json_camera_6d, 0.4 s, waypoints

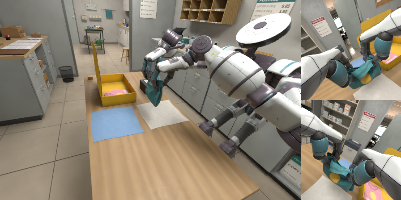R 6 -124 781, -13 95 29, -81 7 -58, 0, tips 21 52 152, 30 72 155, 4 67 153. L 45 -73 703, -28 75 60, 94 8 34, 5, tips 23 -46 153, 31 -72 154, 6 -71 154. Base. Camera 525, 7 -85 -52
{"right": {"position": [0.006, -0.124, 0.781], "rotation": [0.566, 0.308, -0.765, -0.815, 0.067, -0.576], "gripper": 0.000, "thumb": [0.021, 0.052, 0.152], "index": [0.030, 0.072, 0.155], "middle": [0.004, 0.067, 0.153]}, "left": {"position": [0.045, -0.073, 0.703], "rotation": [-0.204, -0.657, 0.726, 0.938, 0.082, 0.338], "gripper": 0.005, "thumb": [0.023, -0.046, 0.153], "index": [0.031, -0.072, 0.154], "middle": [0.006, -0.071, 0.154]}, "base": [0.000, 0.000, 0.000]}

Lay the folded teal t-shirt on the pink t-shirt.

{"right": {"position": [0.006, -0.124, 0.782], "rotation": [0.566, 0.309, -0.764, -0.815, 0.068, -0.576], "gripper": 0.000, "thumb": [0.026, 0.084, 0.136], "index": [0.028, 0.045, 0.143], "middle": [0.007, 0.056, 0.148]}, "left": {"position": [0.045, -0.073, 0.702], "rotation": [-0.204, -0.656, 0.727, 0.938, 0.082, 0.337], "gripper": 0.000, "thumb": [0.024, -0.067, 0.145], "index": [0.030, -0.057, 0.148], "middle": [0.006, -0.065, 0.151]}, "base": [0.014, -0.070, 0.002]}
